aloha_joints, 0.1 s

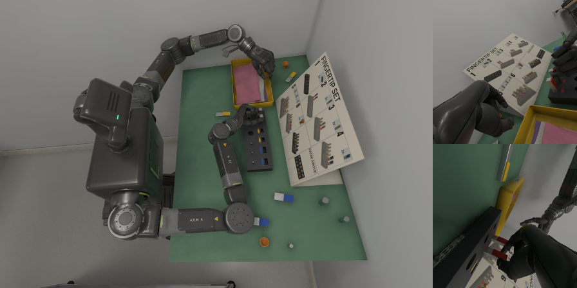R joints 80 6 -85 106 7 -64 -6, 513 169 76, 93 0 -36, -1 100 -3, 2, tips 16 35 124, 16 58 125, 6 45 62, -10 43 56, -22 42 51. L joints 78 70 -59 84 125 -53 -48, 576 341 123, 29 -33 -90, -59 68 -44, 11, tips 15 -28 125, 15 -65 126, 6 -43 74, -10 -40 66, -22 -39 59. Torso joints 200. Base. Camera 394 -324 846, -9 46 -89, 99 -9 -14
[1.354, 1.221, -1.025, 1.474, 2.173, -0.919, -0.846, 0.11, 0.015, -0.028, 0.125, 0.015, -0.065, 0.126, 0.006, -0.043, 0.074, -0.010, -0.040, 0.066, -0.022, -0.039, 0.059, 1.389, 0.104, -1.490, 1.853, 0.128, -1.109, -0.109, 0.02, 0.016, 0.035, 0.124, 0.016, 0.058, 0.125, 0.006, 0.045, 0.062, -0.010, 0.043, 0.056, -0.022, 0.042, 0.051, 0.200, 0.000, 0.000, 0.000]

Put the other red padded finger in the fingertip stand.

[1.354, 1.221, -1.025, 1.474, 2.174, -0.919, -0.846, 0.12, 0.015, -0.027, 0.125, 0.015, -0.066, 0.126, 0.006, -0.043, 0.074, -0.010, -0.040, 0.066, -0.021, -0.039, 0.059, 1.383, 0.104, -1.494, 1.851, 0.120, -1.106, -0.106, 0.00, 0.017, 0.052, 0.118, 0.019, 0.040, 0.117, 0.006, 0.045, 0.062, -0.010, 0.043, 0.056, -0.021, 0.042, 0.051, 0.200, 0.000, 0.000, 0.000]
